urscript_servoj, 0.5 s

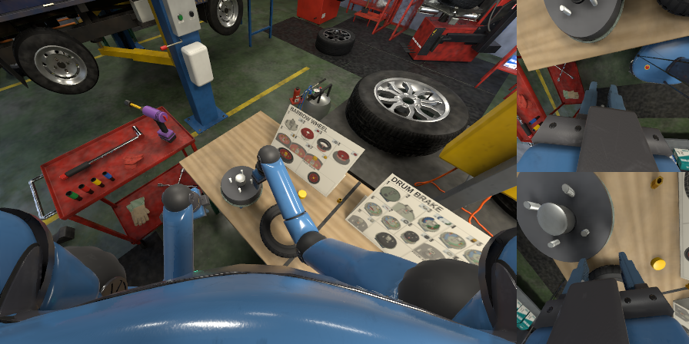R joints -26 17 94 2 -103 -10, 505 -3 160, 9 8 -99, 59 -81 -1, 58. L joints 2 -16 141 1 -110 -70, 355 220 219, 25 -1 -97, -90 -36 -23, 23. Torso joints 840. Base. Camera 100 2 892, 53 2 -85, 3 -100 0
servoj([-0.4510, 0.2892, 1.6323, 0.0296, -1.8062, -0.1716]) # right
rq_move(99) # right
servoj([0.0319, -0.2815, 2.4538, 0.0191, -1.9145, -1.2225]) # left
rq_move(192) # left
set_torso([0.840])
set_base([0.000, 0.000, 0.0000])

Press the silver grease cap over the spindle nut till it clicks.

servoj([-0.3648, 0.2301, 1.7201, 0.0028, -1.8969, -0.1779]) # right
servoj([0.0340, -0.2809, 2.4527, 0.0196, -1.9142, -1.2242]) # left
set_base([0.000, 0.000, 0.0004])
